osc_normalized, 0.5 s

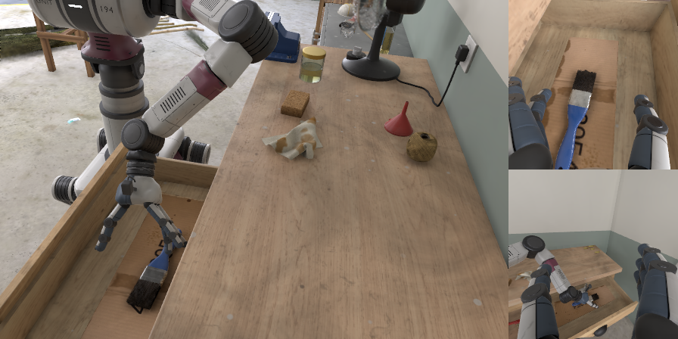R 482 49 1322, 45 89 -7, 89 -43 16, 126, tips 0 -75 145, 23 74 147, 0 74 147, -23 74 147. L 640 304 813, 71 13 -69, 10 -99 -9, 126, tips 0 75 145, 23 -101 131, 0 -72 146, -23 -99 132. Camera 1163 613 1486, -78 -10 -62, -18 98 6

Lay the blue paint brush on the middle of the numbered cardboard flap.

[0.000, -0.001, 0.000, 0.000, 0.000, 0.000, -1.00, 0.000, 0.000, 0.000, 0.000, 0.000, 0.000, 0.000, 0.000, 0.000, 0.000, 0.000, 0.000, -0.108, -0.099, 0.604, 0.000, 0.000, 0.000, -1.00, 0.000, 0.000, 0.000, 0.000, -0.006, -0.002, 0.000, 0.000, 0.000, 0.000, -0.007, -0.007]
